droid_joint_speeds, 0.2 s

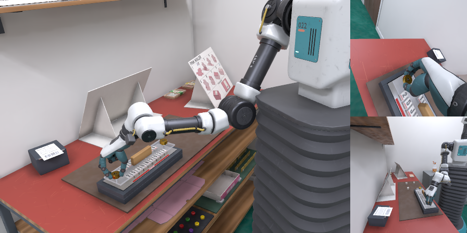R joints 26 -4 72 -19 -64 26, 592 -234 87, 1 0 -100, 93 -37 0, 21, tips 13 30 123, 25 63 125, 7 69 126, -10 43 56, -22 42 51. Torso joints 444. Base. Camera 641 618 637, -28 -87 -40, -94 33 -7

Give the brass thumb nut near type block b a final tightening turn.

[0.00, 0.04, 0.01, 0.13, 0.01, -0.14, 0.73, -0.007, -0.043, 0.006, 0.001, 0.030, 0.004, 0.000, 0.037, 0.006, 0.000, 0.000, 0.000, 0.000, 0.000, 0.000, 0.000, 0.000, 0.000, 0.00]
